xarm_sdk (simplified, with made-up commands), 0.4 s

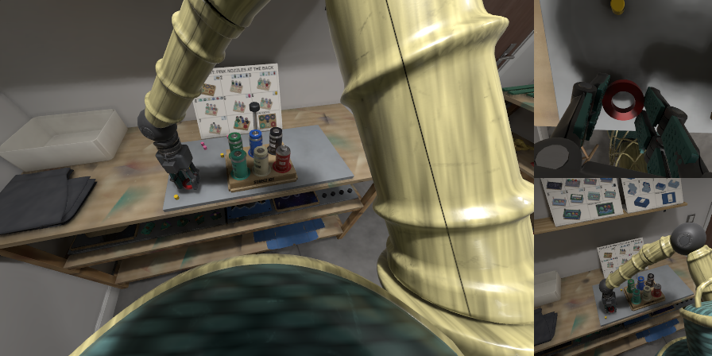R 540 262 888, 1 0 -100, -8 -100 -1, 43. Camera 128 -3 1378, 65 -2 -76, -4 -100 0
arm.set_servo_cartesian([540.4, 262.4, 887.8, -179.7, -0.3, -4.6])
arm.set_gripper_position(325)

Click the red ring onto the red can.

arm.set_servo_cartesian([550.3, 228.1, 977.0, -179.8, -0.5, -3.6])
arm.set_gripper_position(242)
